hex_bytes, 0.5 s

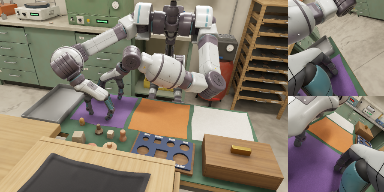R -183 552 736, 0 100 1, 97 1 -24, 60, tips 21 18 153, 30 98 155, 6 99 154. L -149 552 888, 1 100 -1, 97 -2 -24, 60, tips 21 -18 153, 30 -98 155, 6 -99 154. Camera 576, 1 53 85, 100 -3 0

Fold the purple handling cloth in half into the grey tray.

8018008318008008007E28008008008008008008008008008007FE8308008008007EB800800800800800800800800800
